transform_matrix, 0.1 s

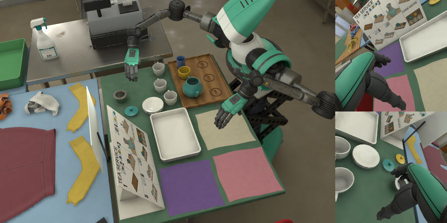R 606 -249 132, -1 1 -100, 59 81 0, 96, tips 15 -10 124, 21 103 125, 4 103 125, -13 103 122, -28 101 104. L 400 332 213, 0 1 -100, -100 0 0, 96, tips 15 12 123, 21 -106 124, 4 -106 125, -13 -107 122, -28 -104 102. Base. Camera 968 1095 1282, -24 -64 -73, -90 43 -7
right matrix: -0.806 0.592 -0.013 0.606 0.592 0.806 0.008 -0.249 0.015 -0.001 -1.000 0.132; gripper: 0.096; thumb: 0.015 -0.010 0.124; index: 0.021 0.103 0.125; middle: 0.004 0.103 0.125; ring: -0.013 0.103 0.122; little: -0.028 0.101 0.104
left matrix: -0.001 -1.000 0.004 0.400 -1.000 0.001 0.007 0.332 -0.007 -0.004 -1.000 0.213; gripper: 0.096; thumb: 0.015 0.012 0.123; index: 0.021 -0.106 0.124; middle: 0.004 -0.106 0.125; ring: -0.013 -0.107 0.122; little: -0.028 -0.104 0.102
base: 0.000 0.000 0.000

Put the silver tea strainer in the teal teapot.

right matrix: -0.729 0.684 -0.004 0.647 0.684 0.729 0.003 -0.238 0.005 -0.001 -1.000 0.123; little: -0.028 0.102 0.104
left matrix: -0.001 -1.000 0.004 0.399 -1.000 0.001 0.006 0.331 -0.006 -0.004 -1.000 0.213
